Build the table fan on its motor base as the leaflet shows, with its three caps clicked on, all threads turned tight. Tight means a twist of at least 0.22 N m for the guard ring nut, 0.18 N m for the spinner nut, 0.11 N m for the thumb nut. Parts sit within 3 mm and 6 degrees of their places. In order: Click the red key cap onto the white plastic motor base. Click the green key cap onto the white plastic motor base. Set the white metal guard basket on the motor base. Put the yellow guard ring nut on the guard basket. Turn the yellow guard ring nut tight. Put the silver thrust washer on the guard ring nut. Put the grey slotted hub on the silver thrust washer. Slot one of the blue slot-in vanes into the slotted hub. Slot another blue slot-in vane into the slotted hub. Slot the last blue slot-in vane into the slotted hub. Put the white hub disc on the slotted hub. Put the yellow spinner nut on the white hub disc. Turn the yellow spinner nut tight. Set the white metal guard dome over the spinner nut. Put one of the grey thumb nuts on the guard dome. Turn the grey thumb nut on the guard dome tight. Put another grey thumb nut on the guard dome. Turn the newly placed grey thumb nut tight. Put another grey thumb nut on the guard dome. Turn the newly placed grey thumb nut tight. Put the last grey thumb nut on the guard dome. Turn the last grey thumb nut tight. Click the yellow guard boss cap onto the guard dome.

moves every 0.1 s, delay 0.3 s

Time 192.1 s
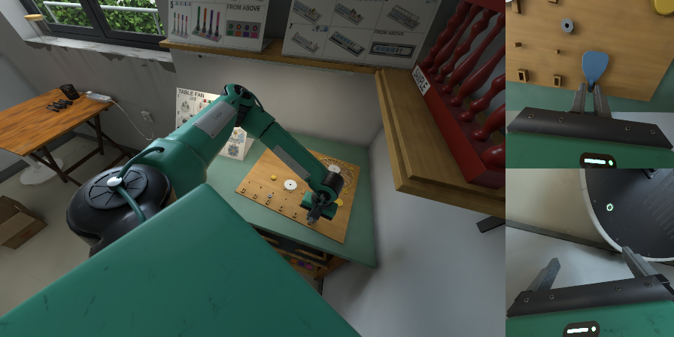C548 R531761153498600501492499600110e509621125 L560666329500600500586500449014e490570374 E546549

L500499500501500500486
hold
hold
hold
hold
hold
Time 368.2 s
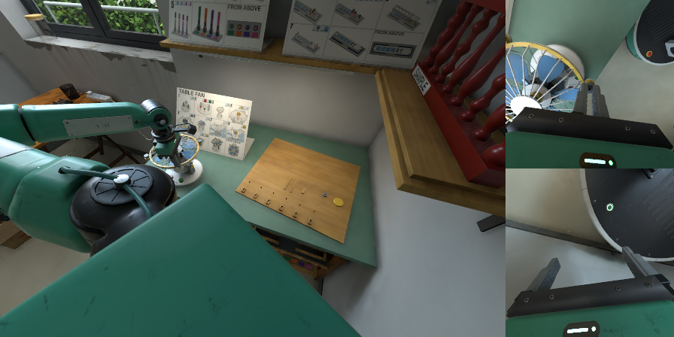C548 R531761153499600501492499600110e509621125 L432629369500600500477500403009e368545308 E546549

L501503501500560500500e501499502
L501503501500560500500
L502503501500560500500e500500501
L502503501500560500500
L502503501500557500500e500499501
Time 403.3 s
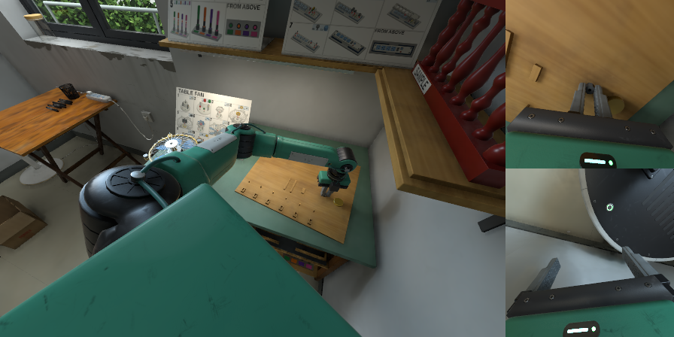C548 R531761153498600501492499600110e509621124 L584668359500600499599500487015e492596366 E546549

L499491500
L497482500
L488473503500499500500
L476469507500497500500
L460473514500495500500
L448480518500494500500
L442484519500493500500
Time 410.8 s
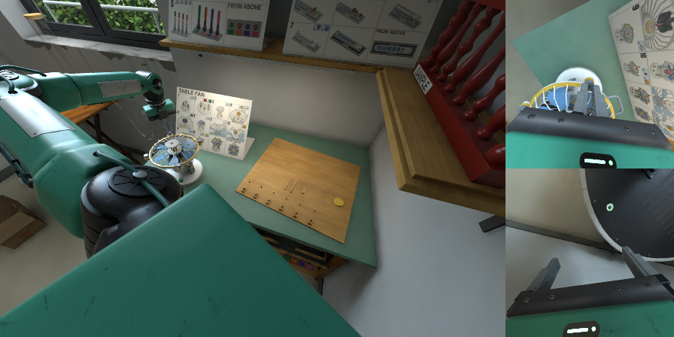C548 R532760153499600501492499600110e510621124 L408627419500600500580500560009e381544334 E546549

L501501499500551500500
L501502499500558500500e499504499
L501502499500559500500
L502502499500560500500
L502502499500560501500
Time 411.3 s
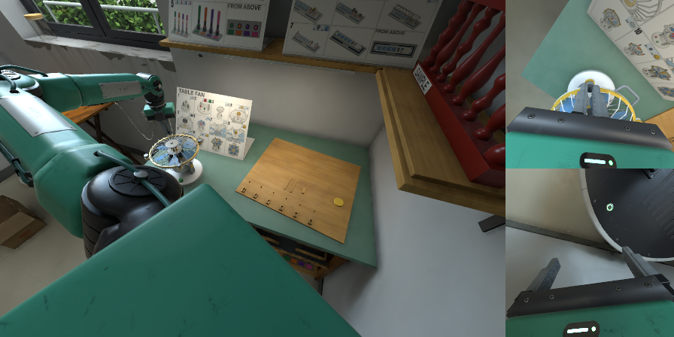C548 R531760153499600501492499600110e509621124 L408628419500600500600500499009e381544335 E546549

L502502499500559501500e500503501
L501502499499559501500
L500502499499559500500
L500502499499560500500e500503501
L500502500500559501500
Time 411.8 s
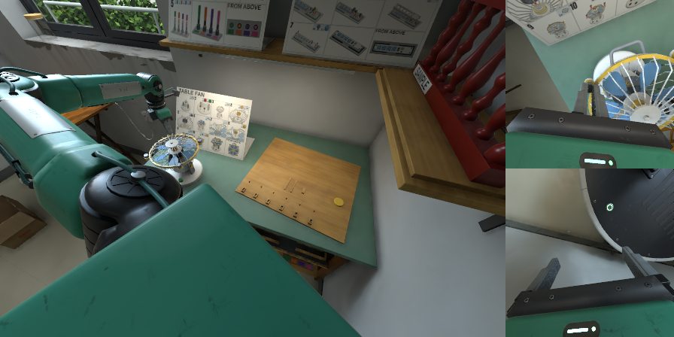C548 R531760153499600501492499600110e509620124 L408628419499600501545501411008e381545334 E546549

L501502500500559501500
L500502499500560501500e499503499
L500502499500559500500
L500502500500559500500
L500502500500559501500
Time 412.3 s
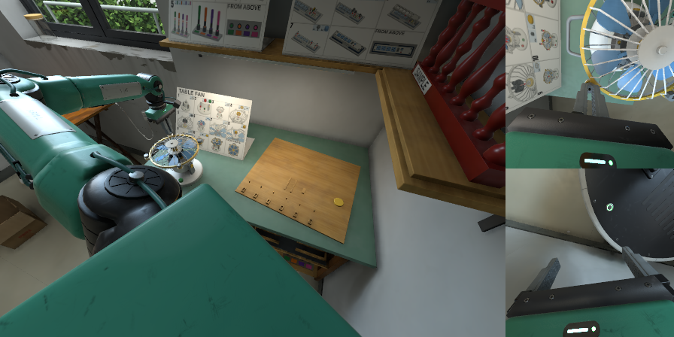C548 R531761153499600501492499600110e509621124 L408628419499600501441500419009e381546334 E546549

L501502500500559501500e499504499
L501502500500548501500
L501502500500526500500
hold
hold
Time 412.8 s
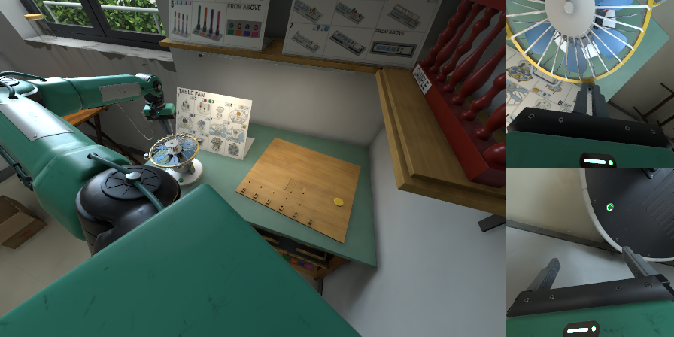C548 R531761153499600501492499600110e509621124 L408629419500600501400500509009e380547334 E546549

L501499500
L501496500500497500500
L501496500500477500500
L501497499500456500500
L501498499500446500500e501500502
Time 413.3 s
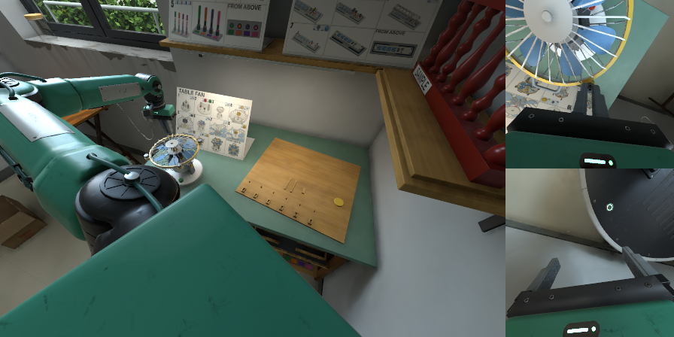C548 R532760153499600501492499600110e510621124 L408628419500600501401500514009e380547333 E546549

L501498500500444500500
L501499500500444500500
L501499499500445500500e500501500
L501499499501445500500
L501499499501444500500
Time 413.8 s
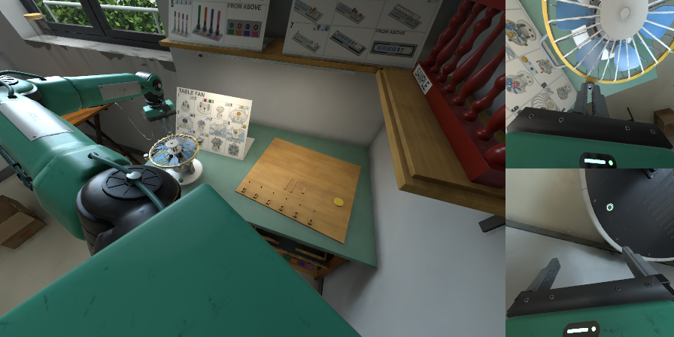C548 R532760153499600501492499600110e510621124 L408628419499600501431500428009e381546334 E546549

L500499499500444500500
L501499500500444499500
L501499500500444499500e501501502
L501499499500444500500
L501499499500444500500
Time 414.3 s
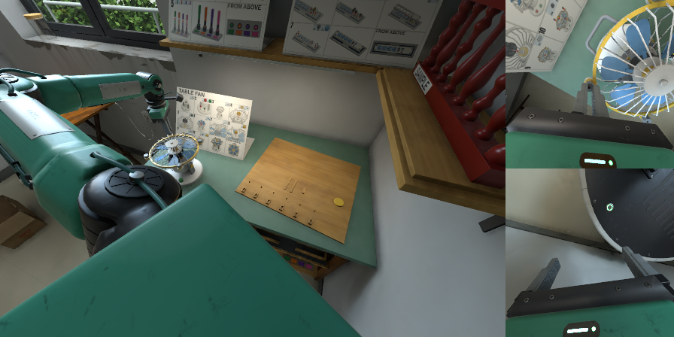C548 R531760153499600501492499600110e510621124 L408628419499600500527500404009e381545334 E546549

L501499499500444500500e500500500
L501498500501444500500
L501499500501445500500
L500499499500445500500
L501499499500444500500e500501500
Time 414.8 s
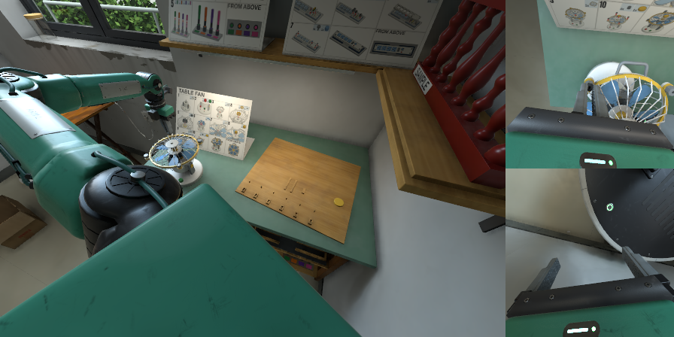C548 R532761153499600501492499600110e510621124 L408628419500600500597500476009e381545334 E546549

L501499500500444500500
L501499500500445499500
L501499499500445499500
L501499499500445500500e500500500
L501498500500444500500
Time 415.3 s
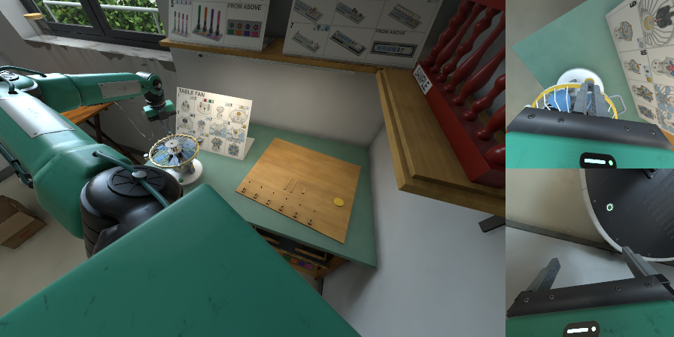C548 R532761153499600501492499600110e510621124 L408628419501600500570500571009e381544334 E546549

L501499500500444500500
L500499499500444500500
L501499499500444500500e500498499
L501499499500445500500
L501499500500448499500
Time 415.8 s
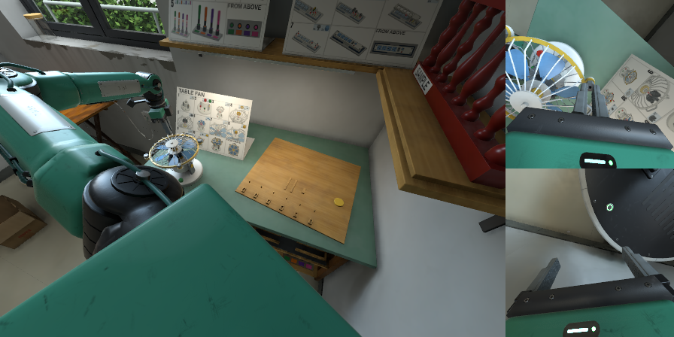C548 R532760153499600501492499600110e510620124 L408628419500600501474499596009e382542334 E546549

L500502500500467500500
L501504499500492500500
L501503499500521500500e499505500
L501501499500544500500
L501502500500555500500
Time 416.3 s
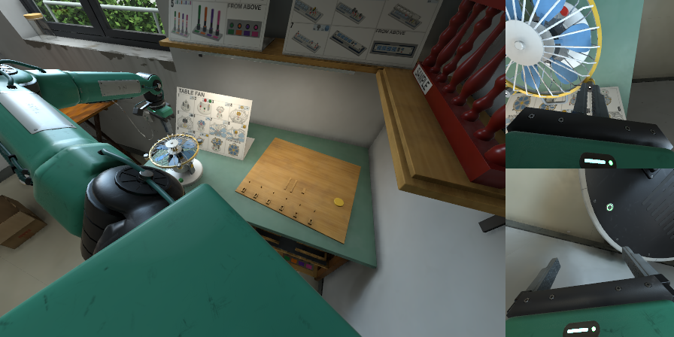C548 R531760153499600501492499600110e510621124 L408629419500600501418499558009e382541335 E546549

L500502500500557501500
L500502500500557501500e500503500
L500501500500557501500
L501501500500556500500
L501502501500557500500e499505499
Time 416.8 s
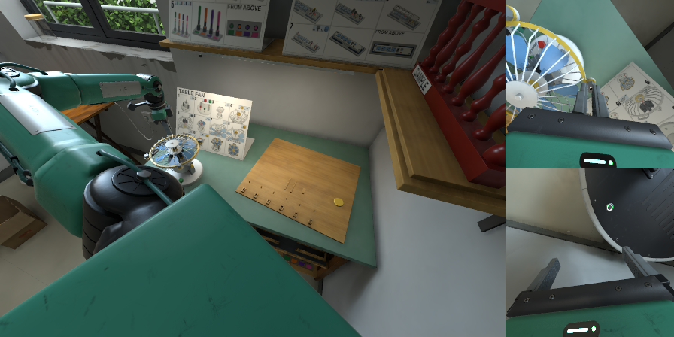C548 R531761153499600501492499600110e509621125 L408629419501600500498500600009e382543335 E546549

L501502500500558500500
L501502500501557501500
L502502500501557501500
L502502500500557500500
L502502500499557500500e500505501
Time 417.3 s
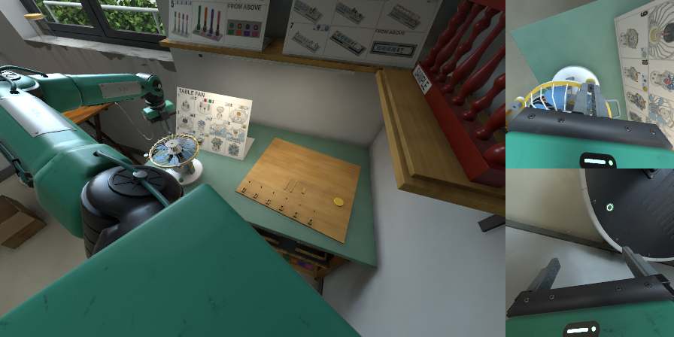C548 R531761153499600501492499600110e509621124 L408629419500600500585500552009e381544335 E546549

L502502500500557500500
L502502500500557500500
L502502499500557501500
L502502499500557501500e499504499
L502502499500557500500
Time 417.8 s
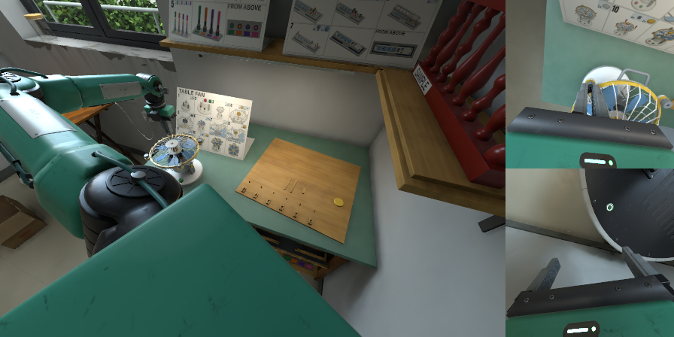C548 R532761153499600501492499600110e510621124 L408629420500600500588500453008e381545335 E546549

L502502499499558500500
L502502499499557501500
L502502499500557501500e500503501
L502502499500557500500
L501502498499557500500
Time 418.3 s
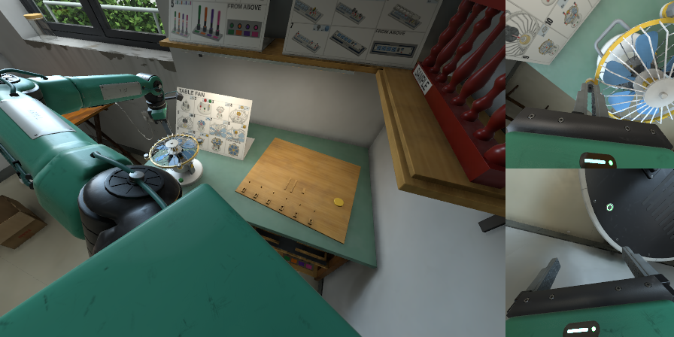C548 R531761153499600501492499600110e510621124 L408629420499600501504501400008e381545334 E546549

L501502498499557501500
L501502499500557501500e499504499
L500502499500557501500
L500502499499557501500
L500502499499553501500
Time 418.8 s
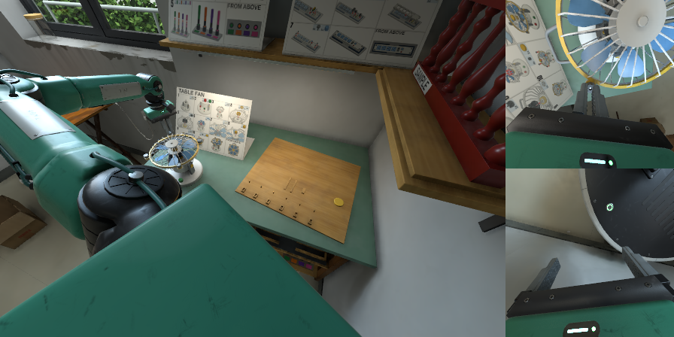C548 R531760153499600501492499600110e509620124 L408628420500600502415501447009e380546334 E546549

L500502499500534500500
L500502499500513500500
hold
hold
L500499500
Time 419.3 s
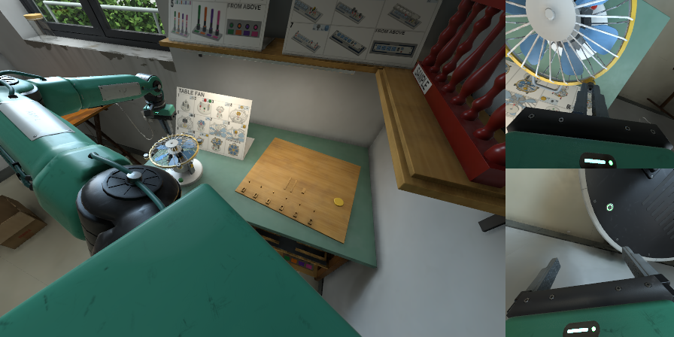C548 R531760153499600501492499600110e509620124 L408628419500600502401500515008e380546334 E546549

L500496500500497500500
L501496500500477500500e499503499
L502497499500456500500
L502498499500447500500
L501499499500445500500
L500499499500444500500e500500500
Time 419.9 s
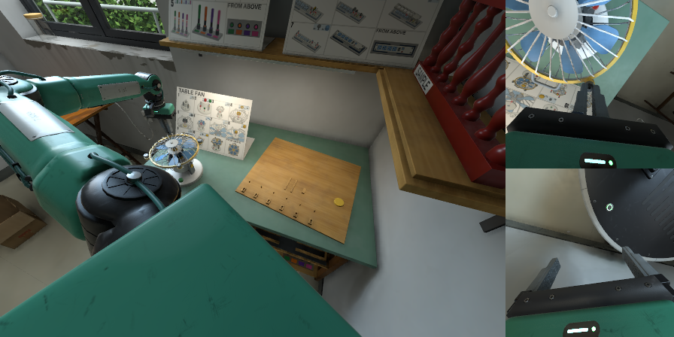C548 R532760153499600501492499600110e510620124 L408628419500600501400500492009e380547333 E546549

L500499499500444500500
L501499500500444500500
L501499499500444500500
L501499499501444500500e500500500
L501499499501445500500
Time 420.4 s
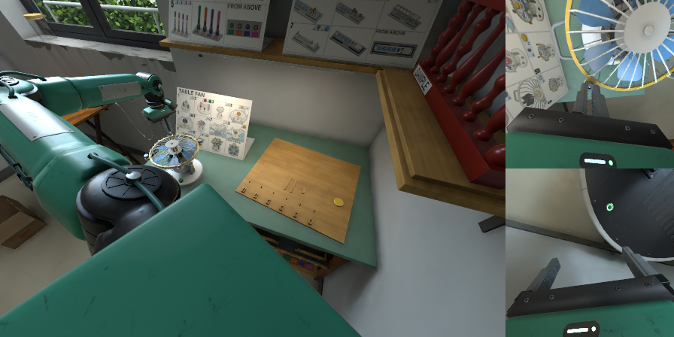C548 R532761153499600501492499600110e510621124 L408628419499600500456500410009e381546334 E546549

L501499500500445499500
L501499500500444499500e501501502
L501499500500444500500
L501499499500445500500
L501499499500444500500
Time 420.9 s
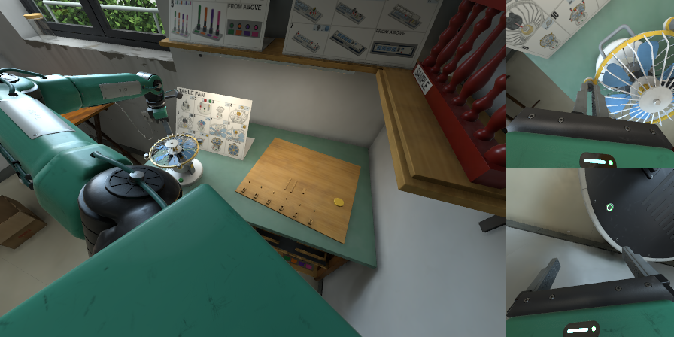C548 R532761153499600501492499600110e510621124 L408628419500600500555500417009e381545334 E546549

L501499499500444500500e500500500
L501498500500444500500
L501499500500445500500
L501499499500444500500
L501499499500444500500e500500500
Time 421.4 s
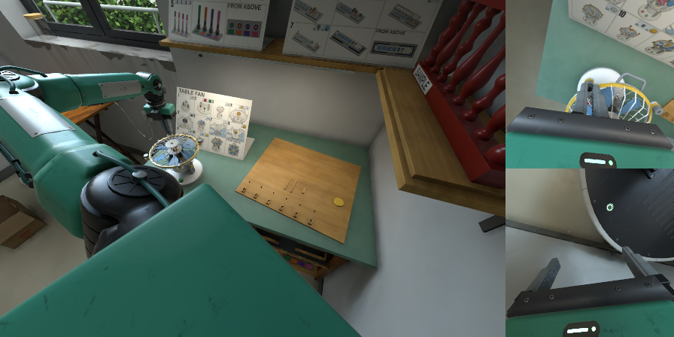C548 R532761153499600501492499600110e510621124 L408628419500600500600500506009e381545334 E546549

L501499499500444500500
L501499499500445500500
L500499499500445500500e500499500
L500499500500444500500
L501498500500444500500
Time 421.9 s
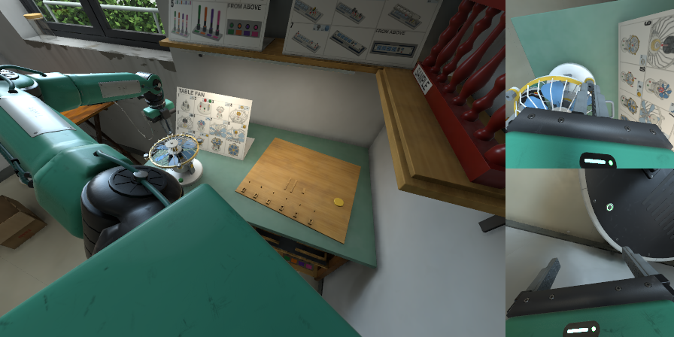C548 R532760153499600501492499600110e510621124 L408628419501600500545500589009e382543334 E546549

L501499500500444500500
L501499500500445500500e500501500
L501499499500448500500
L501502499500468500500
L500505499500492500500
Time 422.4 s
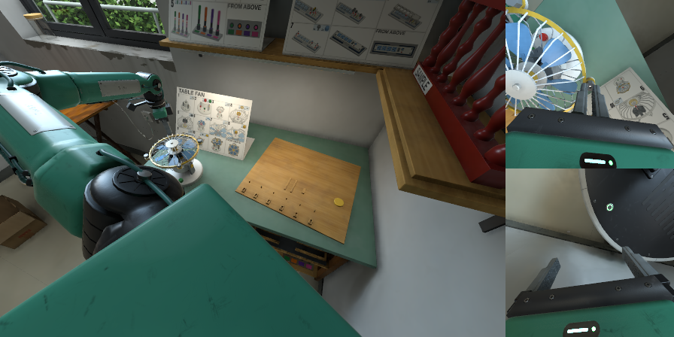C548 R531761153499600501492499600110e510621124 L408628419500600501445499584009e382542334 E546549

L501503500500521500500
L501501500500544500500
L500502500500555500500
L500502500500557500500e499506500
L500502500500557501500
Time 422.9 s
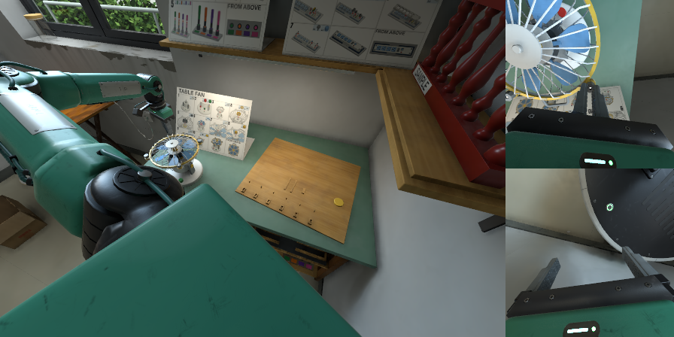C548 R531761153499600501492499600110e509621124 L408629419500600501432500573009e382542335 E546549

L500502500501556501500
L501502500501557501500
L501502500500557500500
L501502500500557500500e500506502
L501502500500556501500
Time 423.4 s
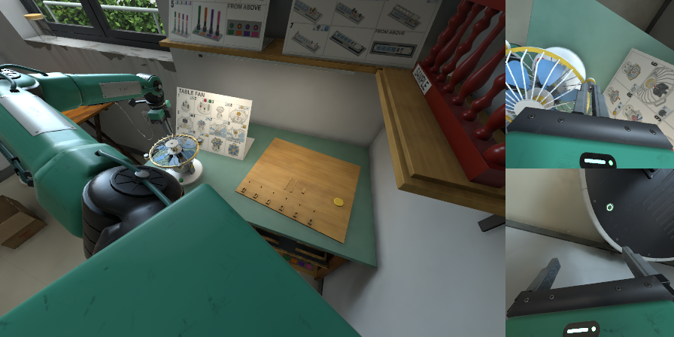C548 R531761153499600501492499600110e509621125 L408629419501600501528499596009e382543335 E546549

L501502500500557501500
L501502500500557500500
L502502500500557500500e499504499
L502502500500556500500
L502502500500556500500
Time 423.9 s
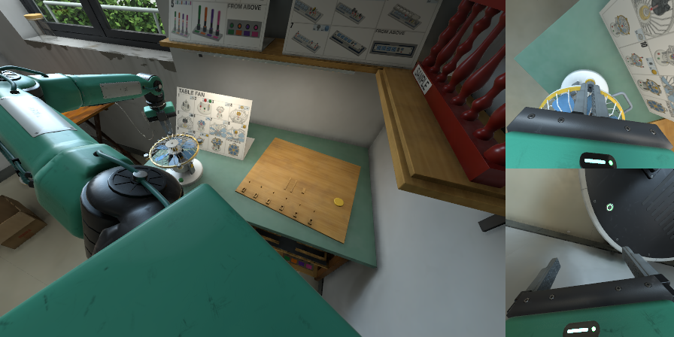C548 R531760153499600501492499600110e509621124 L408629419500600500597500523008e382544335 E546549

L502502500500557500500
L502502500500557501500
L502502499500557501500e499503499
L502502499500556500500
L502502499499556500500
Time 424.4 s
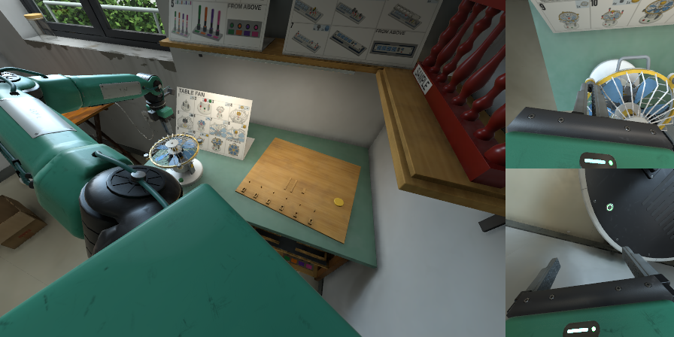C548 R531760153499600501492499600110e510620124 L408629419500600500569501427008e381545335 E546549

L502502499499557501500
L502502499500557501500e499504499
L502502498500557500500
L502502498499557500500
L501502498499557501500
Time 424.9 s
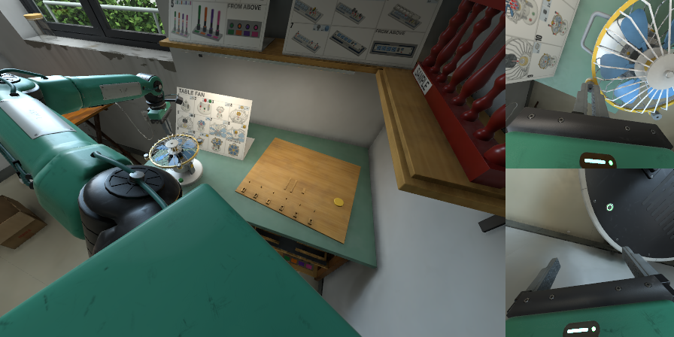C548 R531761153499600501492499600110e509621124 L408629420499600501472501404008e381546334 E546549

L501502499499557501500e500502500
L501502499499557501500
L500502499500552500500
L500502499500533500500
hold
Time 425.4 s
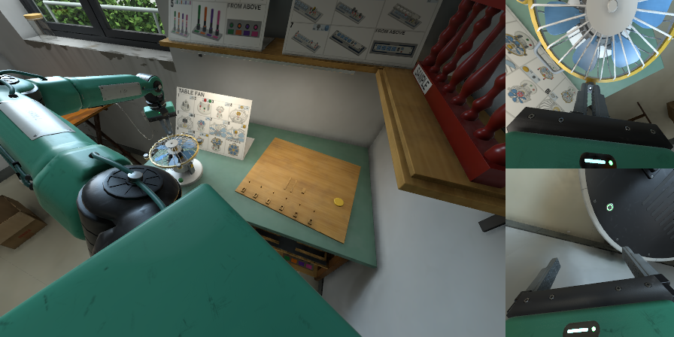C548 R531761153499600501492499600110e509621124 L408629420500600501403500476008e380547334 E546549

hold
L500502499500501501500
hold
hold
L500499499
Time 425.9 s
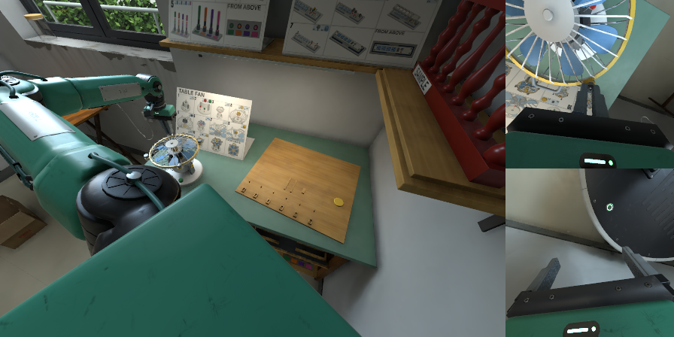C548 R531761153499600501492499600110e509621124 L408629419500600501401500515008e380546334 E546549

L500496499500496500500e499502499
L500496500500477500500e499503499
L501497500500457500500e500502500
L502498499500447499500
L501499499500444499500
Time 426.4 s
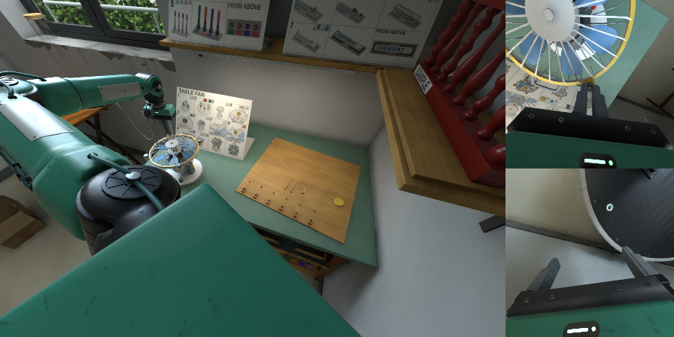C548 R532760153499600501492499600110e510621124 L408628419500600501400500501009e380547333 E546549

L501499500500444500500
L501499500500444500500e501499501
L501499499500444500500
L500499499500444500500
L501499499500445500500e500501500
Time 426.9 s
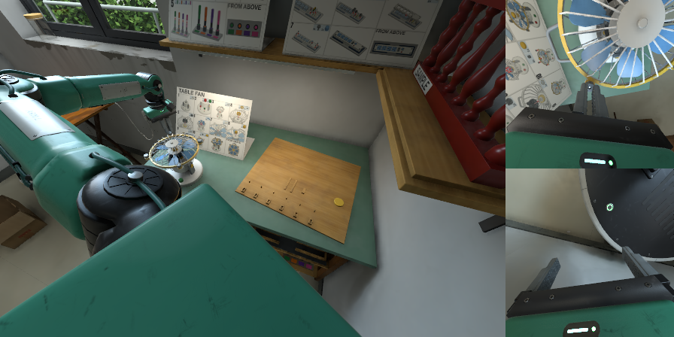C548 R532760153499600501492499600110e510620124 L408628419499600501447500415009e381546334 E546549

L502499500501444500500
L501499500501444500500
L500499499500444500500
L501498499500445499500e500500500
L501499499500445499500
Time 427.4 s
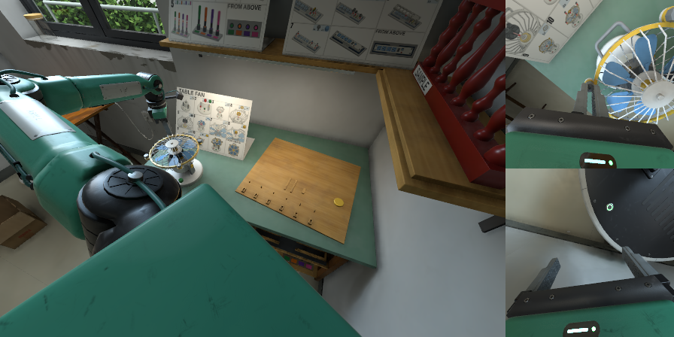C548 R532761153499600501492499600110e510621124 L408628419499600500547501412009e381546334 E546549

L501499499500444500500
L501499500500444500500e500499499
L501499500500444500500
L501499500500445500500
L501499499500445500500e500500500
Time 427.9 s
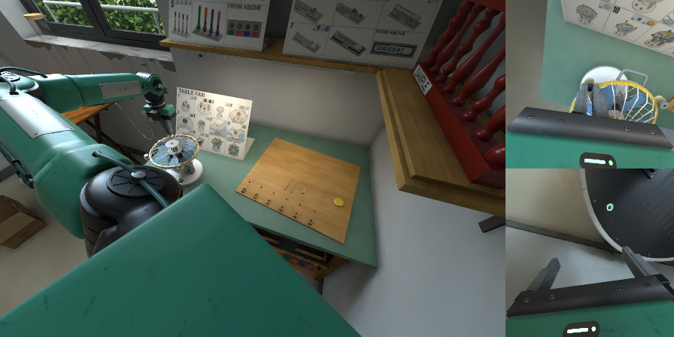C548 R532761153499600501492499600110e510621124 L408628419500600500600500496009e381545334 E546549

L501499499500445500500
L501499499500444500500
L501499499500444500500
L501498500500444500500e500500500
L500498500500445500500
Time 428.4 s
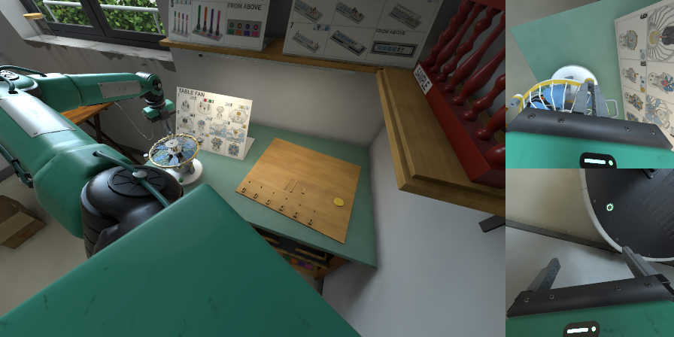C548 R532760153499600501492499600110e510621124 L408628419501600500554500584009e382544334 E546549

L501499500500445500500
L501500499500444500500
L501499499500444500500e500499499
L500499499500448500500
L500502500500468500500
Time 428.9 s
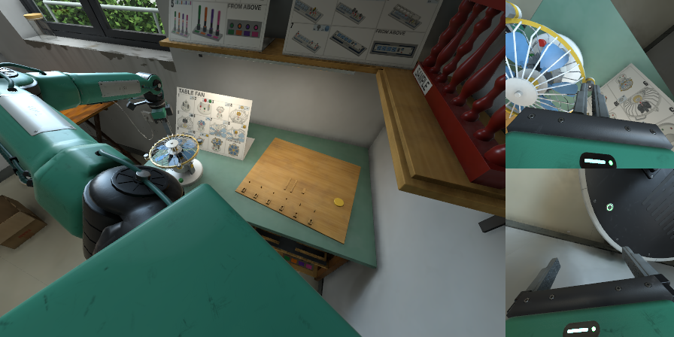C548 R532761153499600501492499600110e510621124 L408628419500600501455499589009e382542335 E546549

L501504500500492500500
L501503499500521500500
L501502499500544500500
L500502499500555500500e499505500
L500502499500557500500
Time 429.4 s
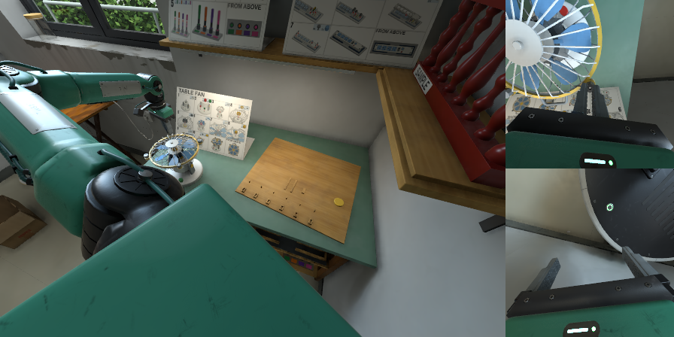C548 R531760153499600501492499600110e509620124 L408629419500600501425499567009e382542335 E546549

L500502500500557501500
L500502500500557501500
L501502500500557501500e500504501
L501502500500557500500
L501502500500557500500
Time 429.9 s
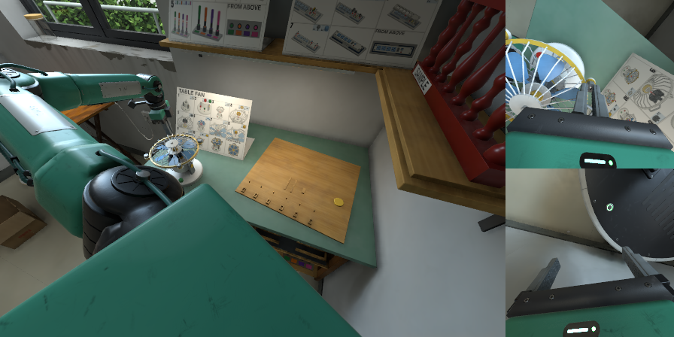C548 R531761153499600501492499600110e509621125 L408629419501600500518500598009e382543335 E546549

L501502500500557500500
L501502500501557501500e499504500
L502502500501557500500
L502502500500557500500
L501502500500557501500
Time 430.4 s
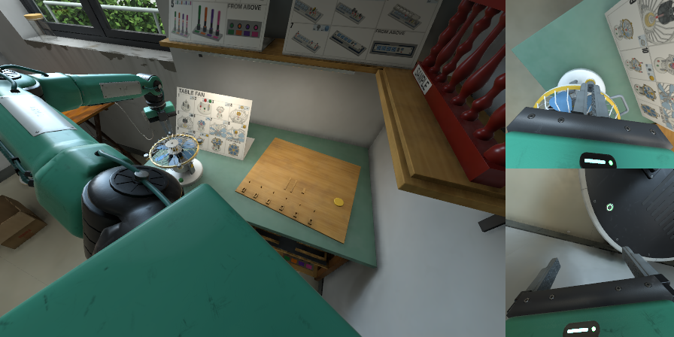C548 R531761153499600501492499600110e509621124 L408629419500600500594500533009e381544335 E546549

L502502500500557501500e500505501
L502502500500557500500
L502502500500557500500
L502502500500557500500
L502502499500557501500
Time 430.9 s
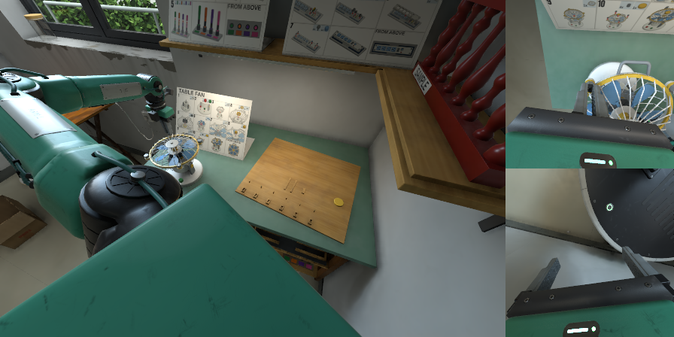C548 R531760153499600501492499600110e510621124 L408629419499600500576501435008e381545335 E546549

L502502499500557501500e499503499
L502502499499557501500
L502502499499557500500
L501502499499556500500e500502500
L501502499500557501500
